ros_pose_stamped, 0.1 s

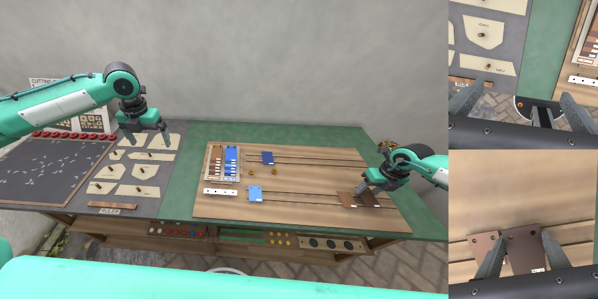R 494 -533 877, 1 0 -100, 0 -100 0, 53. L 509 284 1074, 0 0 -100, 0 -100 0, 110. Base. Camera 135 5 1450, 69 5 -72, 7 -100 0
right_pose: {position: {x: 0.4937, y: -0.5325, z: 0.8773}, orientation: {x: 1.000, y: 0.002, z: 0.003, w: 0.001}}
right_gripper: {position: 0.0533}
left_pose: {position: {x: 0.5087, y: 0.2839, z: 1.0736}, orientation: {x: -1.000, y: 0.000, z: 0.001, w: 0.001}}
left_gripper: {position: 0.1100}
base: {forward: 0.0000, left: 0.0000, turn_left: 0.000}

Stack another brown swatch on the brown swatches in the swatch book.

right_pose: {position: {x: 0.5049, y: -0.4962, z: 0.8961}, orientation: {x: 1.000, y: 0.002, z: 0.001, w: 0.002}}
right_gripper: {position: 0.0423}
left_pose: {position: {x: 0.5086, y: 0.2842, z: 1.0736}, orientation: {x: -1.000, y: 0.000, z: 0.001, w: 0.000}}
base: {forward: 0.0002, left: 0.0002, turn_left: 0.000}
